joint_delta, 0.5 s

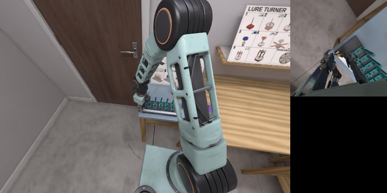R joints -28 41 9 117 -16 23 -20, 377 244 51, 0 0 -100, 94 -35 0, 39. Torso joints 434. Base. Camera -8 149 741, 57 11 -81, 19 -98 0

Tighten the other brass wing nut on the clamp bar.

R510501510499486503470461 B500500500
